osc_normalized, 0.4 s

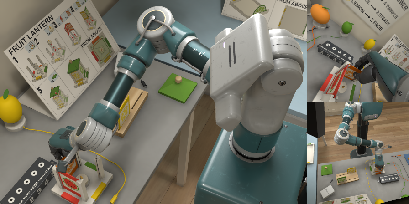R 537 -12 126, 8 -1 -100, 99 -11 8, 5, tips 15 36 124, 24 56 125, 6 57 126, -10 42 60, -22 41 55. Base. Camera 40 424 1092, 28 -58 -76, -90 -43 0

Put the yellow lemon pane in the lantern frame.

[0.000, -0.004, 0.042, 0.000, 0.000, 0.000, 0.75, 0.000, -0.006, 0.000, 0.000, 0.013, 0.000, 0.000, 0.010, 0.000, 0.001, -0.010, 0.022, -0.003, 0.000, 0.016, 0.000, 0.000, 0.000]
